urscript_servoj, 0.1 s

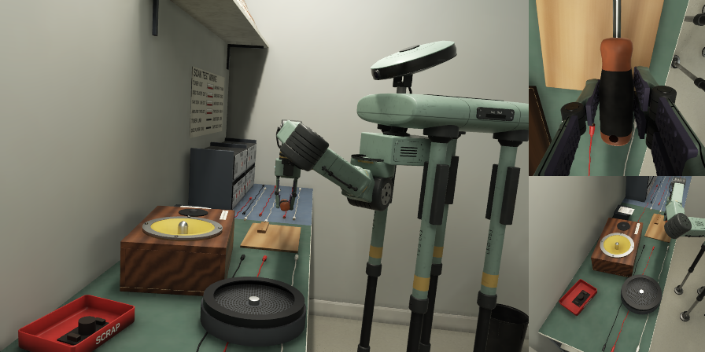R joints -37 111 64 138 58 91 -2, 441 -177 146, 2 1 -100, -97 24 -1, 32. Torso joints 609. Base. Camera 876 1233 462, -24 -96 -15, -97 24 7
servoj([-0.6483, 1.9303, 1.1156, 2.4141, 1.0118, 1.5945, -0.0353])
rq_move(187)
set_torso([0.609])
set_base([0.000, 0.000, 0.0000])

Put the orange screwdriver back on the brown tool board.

servoj([-0.5223, 1.8430, 1.2632, 2.5133, 1.1738, 1.5271, -0.1020])
rq_move(207)
